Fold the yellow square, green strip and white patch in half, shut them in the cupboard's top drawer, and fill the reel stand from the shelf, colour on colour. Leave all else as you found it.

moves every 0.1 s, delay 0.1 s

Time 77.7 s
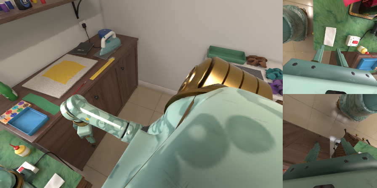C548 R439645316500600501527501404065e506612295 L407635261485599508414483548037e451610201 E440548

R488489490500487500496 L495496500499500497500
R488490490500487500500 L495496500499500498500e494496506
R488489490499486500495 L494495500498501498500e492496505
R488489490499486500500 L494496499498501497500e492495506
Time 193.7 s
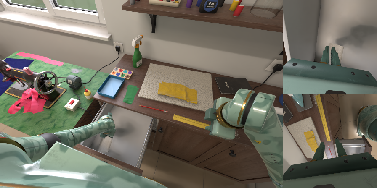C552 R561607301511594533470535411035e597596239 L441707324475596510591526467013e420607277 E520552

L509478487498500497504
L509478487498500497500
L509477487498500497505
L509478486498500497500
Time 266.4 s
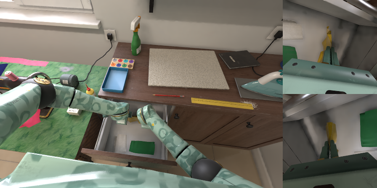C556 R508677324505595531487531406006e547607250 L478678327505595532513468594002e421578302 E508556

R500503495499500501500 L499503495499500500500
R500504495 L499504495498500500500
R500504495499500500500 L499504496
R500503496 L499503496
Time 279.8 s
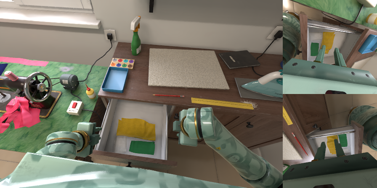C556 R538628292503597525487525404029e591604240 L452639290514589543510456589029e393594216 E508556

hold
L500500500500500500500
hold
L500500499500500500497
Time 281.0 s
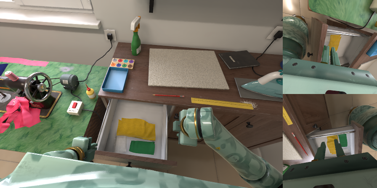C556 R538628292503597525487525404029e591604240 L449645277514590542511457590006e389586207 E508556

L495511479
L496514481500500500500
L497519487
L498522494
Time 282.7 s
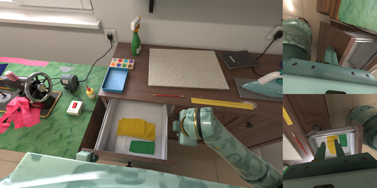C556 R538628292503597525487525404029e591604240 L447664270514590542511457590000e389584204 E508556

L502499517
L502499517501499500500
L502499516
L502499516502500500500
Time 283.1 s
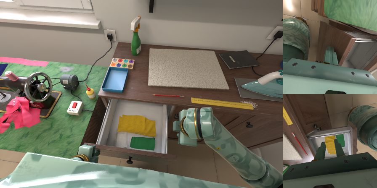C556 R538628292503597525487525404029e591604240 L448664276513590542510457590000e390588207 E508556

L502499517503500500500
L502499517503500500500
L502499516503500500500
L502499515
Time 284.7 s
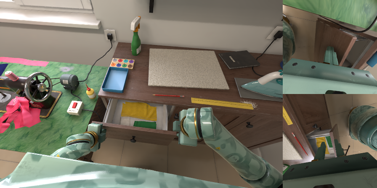C556 R538628292503597525487525404029e591604240 L451664302514584552509447584000e396598222 E508556

L502499515503500500500
L502499516503500499500
L502499515502500499500
L502499515502500500500
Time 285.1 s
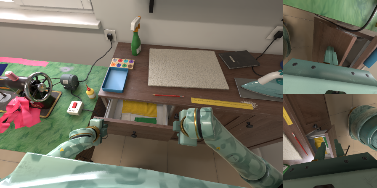C556 R538628292503597525487525404029e591604240 L452664309514583554509444583000e398600226 E508556

L502499515503500500500
L502499515
L502499516502500500500
L502499516502500500500
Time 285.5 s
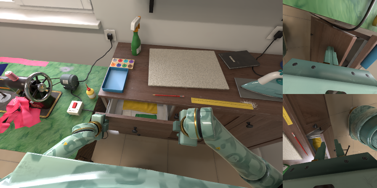C556 R538628292503597525487525404029e591604240 L453664315514581556509442581000e399602230 E508556

L502499515503500500500
L502499515
L502498515502500500500
L502499515502500500500
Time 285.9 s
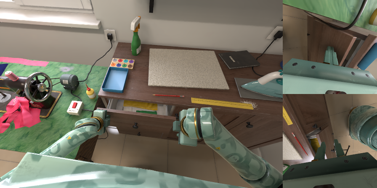C556 R538628292503597525487525404029e591604240 L454664322514580559509440579000e401603235 E508556

L502499515503500500500
L502499515503500500500
L502499515
L502499516502500500500
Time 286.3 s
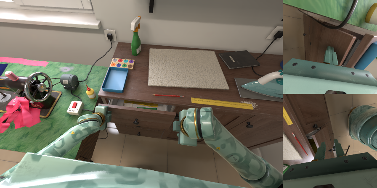C556 R538628292503597525487525404029e591604240 L455664328514578561509437578000e403605239 E508556

L502499515503500500500
L502499515
L502499515502499499500
L502499514
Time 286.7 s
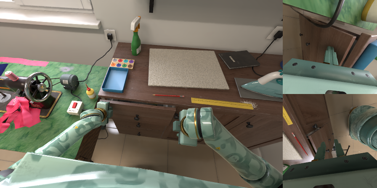C556 R538628292503597525487525404029e591604240 L456664335515576563509435576000e405606243 E508556

L502499511502500500500
L501499508
L501499505
hold
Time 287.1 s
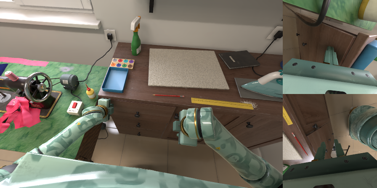C556 R538628292503597525487525404029e591604240 L456664339515575565508434575000e407606246 E508556

L500499501501500500500
L500499500
hold
hold
hold
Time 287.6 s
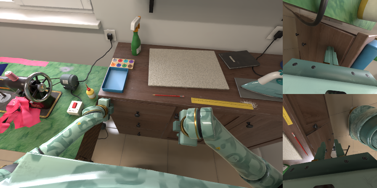C556 R538628292503597525487525404029e591604240 L456664340515574565508433574000e407606247 E508556

L500499501
L500499502
L501499504
L501499504
L500499504
L500501503
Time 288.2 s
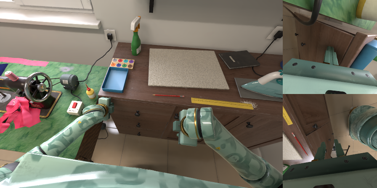C556 R538628292503597525487525404029e591604240 L457663341515574565508433574000e407606248 E508556

L500500503
L501499504
L501499504
L501500503
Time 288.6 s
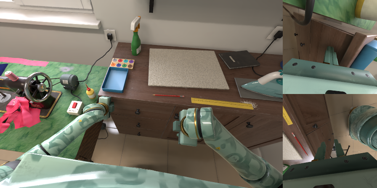C556 R538628292503597525487525404029e591604240 L457664343515574565508433574000e408606249 E508556

L500500503
L500499504
L500499504
L500499505
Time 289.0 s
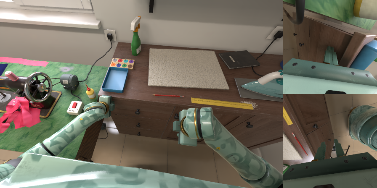C556 R538628292503597525487525404029e591604240 L457664344515575565508434574000e408606251 E508556

L500499507
L500500500500500500500
hold
L500500501
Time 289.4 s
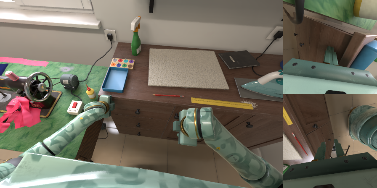C556 R538628292503597525487525404029e591604240 L457664344515575565508434575000e408606251 E508556

hold
hold
hold
L500498497501500500500
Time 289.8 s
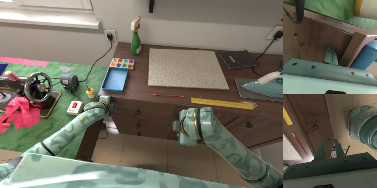C556 R538628292503597525487525404029e591604240 L457664344515575565508434575000e408606251 E508556

L500496492
L500493483
L500490477501501500500
L501485475501502501500
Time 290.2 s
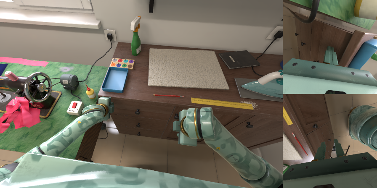C556 R538628292503597525487525404029e591604240 L457661339515574565508433574000e407606247 E508556

L500480478502503503510
L499475482502504505507
L499471487502506507508
L498467492503507508500
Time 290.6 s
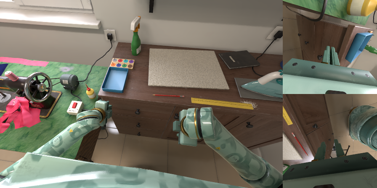C556 R538628292503597525487525404029e591604240 L457652330514573566516432572004e402604240 E508556

L498464496503508509505
L497462498503508510500
L497461499504509511504
L498463500503509510500
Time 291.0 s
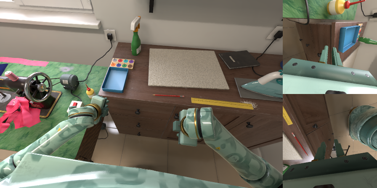C556 R538628292503597525487525404029e591604240 L455636328512572568534432565018e397601241 E508556

L498465500503508510503
L496467502503509510500
L496471503502509510500
L496474505501509510500
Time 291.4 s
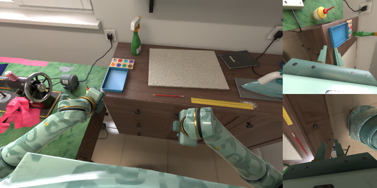C556 R538628292503597525487525404029e591604240 L454621328511571570552436556021e392598246 E508556

L496477506501510510504
L496479506501510510500
L496480506501510509500
L496480507501510509500
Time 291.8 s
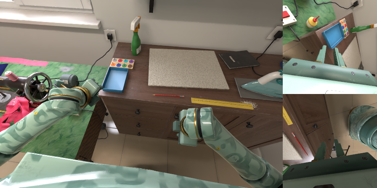C556 R538628292503597525487525404029e591604240 L452612331511571570569444546025e389593253 E508556

L496480508500510509504
L495481507500510510500
L495480507501510510500
L495480507501510509500e495488514
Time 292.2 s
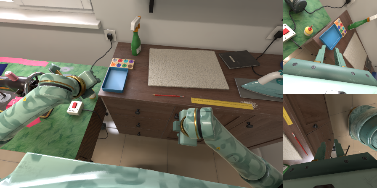C556 R538628292503597525487525404029e591604240 L450603334511572569583455534029e385588261 E508556

L496480507501510509503
L496480507501510510500
L496480507500510510500
L495480507500510509500
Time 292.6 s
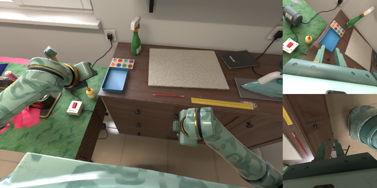C556 R538628292503597525487525404029e591604240 L448595337511573568593468519032e383582267 E508556

L495480507501510509504
L495480507501510509500
L496480507501510509500
L496480507501510510500
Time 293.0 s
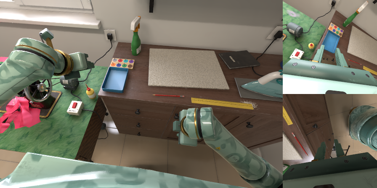C556 R538628292503597525487525404029e591604240 L446586340511573567598481504036e381575273 E508556

L496481507500509510503
L496482506500509508500
L496484505501508507500
L497489503501505505500
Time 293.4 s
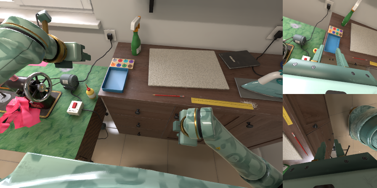C556 R538628292503597525487525404029e591604240 L445578343511574566599495490039e380569278 E508556

L499493502500503503500
hold
hold
hold
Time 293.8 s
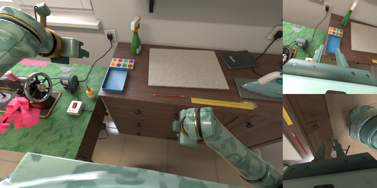C556 R538628292503597525487525404029e591604240 L444576344510575566599499486039e380567280 E508556

hold
hold
hold
L499499499
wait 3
B501499500
B504496500
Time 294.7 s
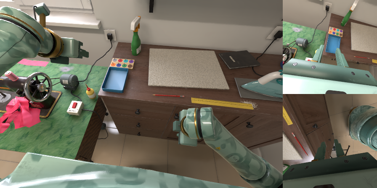C556 R538628292503597525487525404029e591604240 L444576344510575566599499486039e380566279 E508556

L501500500 B507493501
B511489501
B516485500
B520482500
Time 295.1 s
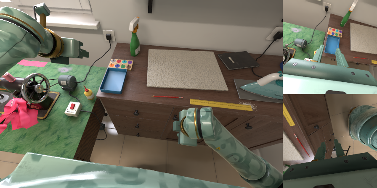C556 R538628292503597525487525404029e591604240 L444576344510575566599499486039e380567280 E508556

B523479501
B525476501
B527474501
B529472501
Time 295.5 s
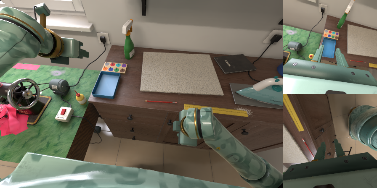C556 R538628292503597525487525404029e591604240 L444576344510575566599499486039e380566279 E508556

B531471501
B532471501
B531471501
B531470501
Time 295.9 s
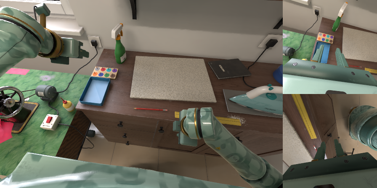C556 R538628292503597525487525404029e591604240 L444576344510575566599499486039e379566279 E508556

B530471501
B528473501
B526475501
B524478501
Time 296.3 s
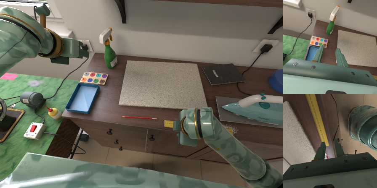C556 R538628292503597525487525404029e591604240 L444576344510575566599499486039e379566279 E508556

B521481501
B518483501
B514487500
B510491500
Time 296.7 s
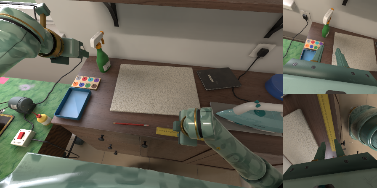C556 R538628292503597525487525404029e591604240 L444576344510575566599499486039e379566279 E508556

B505495500
hold
hold
hold
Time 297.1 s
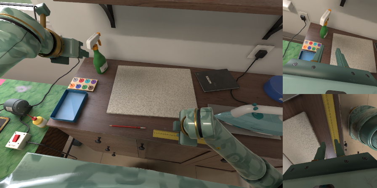C556 R538628292503597525487525404029e591604240 L444576344510575566599499486039e380566279 E508556

hold
hold
R499495500e487504489 L500495499e494484499
R499487500e470505476 L500486499e489465498
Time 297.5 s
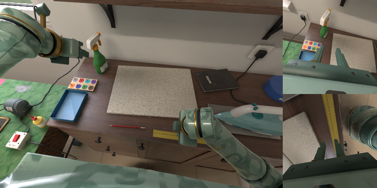C556 R538628292503597525487525404029e591604240 L444576344510575566599499486039e380566279 E508556

R499479500501500500500e461500470 L499478499e490456497
R499476499e459494473 L499475499e493459497
R500476500e456491475 L500476499e495463497
R500480501e447489473 L500481500e496468496
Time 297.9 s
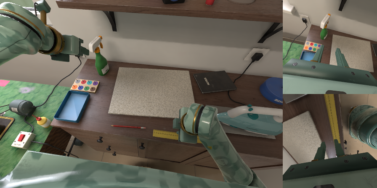C556 R538627294502597526487526404029e577611232 L444575346510575566599499486039e376557281 E508556

R499487501500500500500e439488470 L499487501e497475496
Re446492477 L500495500e498487498
hold
hold
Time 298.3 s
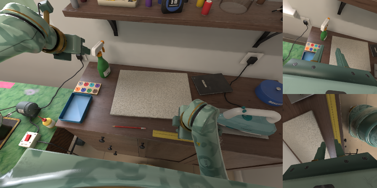C556 R539629297502597525487525404029e554613223 L445576348510575566599499486039e376554282 E508556

hold
hold
R500499499 E502496
E510477
